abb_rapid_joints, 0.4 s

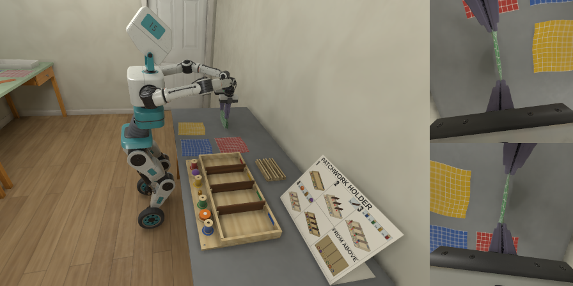R joints 106 13 -113 61 113 -82 -41, 577 -102 115, 0 0 -100, 100 -10 0, 2. L joints 102 2 -109 46 112 -85 -54, 591 47 115, 0 0 -100, -99 10 0, 2. Torso joints 320. Base. Camera 6 -1448 803, 29 79 -53, 95 -30 7
T_ROB_R: MoveAbsJ [106.1,12.7,-113.1,60.7,113.2,-81.6,-41.4], vmax, fine, tool0;
T_ROB_R: g_MoveTo 2.1;
T_ROB_L: MoveAbsJ [102.2,1.9,-109.4,46.4,112.0,-85.1,-54.3], vmax, fine, tool0;
T_ROB_L: g_MoveTo 1.9;
Set_torso [320.3];
Set_base [0.0,0.0,0.0];

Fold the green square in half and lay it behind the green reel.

T_ROB_R: MoveAbsJ [107.8,14.6,-113.2,66.2,113.4,-81.0,-32.8], vmax, fine, tool0;
T_ROB_R: g_MoveTo 5.0;
T_ROB_L: MoveAbsJ [102.5,2.1,-108.5,47.0,111.6,-85.8,-58.8], vmax, fine, tool0;
T_ROB_L: g_MoveTo 0.0;
Set_base [-0.1,0.0,0.0];
